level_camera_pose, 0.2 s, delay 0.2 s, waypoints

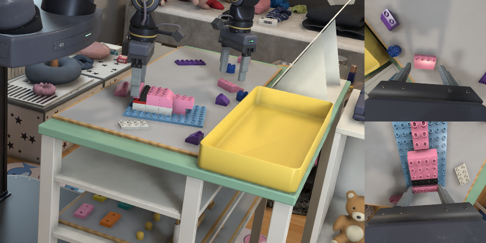R -52 481 1409, -1 100 0, -11 0 -99, 63. L 202 488 1652, 0 100 0, -56 0 83, 74. Base. Camera 545, 4 37 93, 99 -12 0
R487620602499600500489500401063 L551622663500600500444500583074 B500500500

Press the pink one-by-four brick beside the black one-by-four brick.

R488621602500600500489500401053
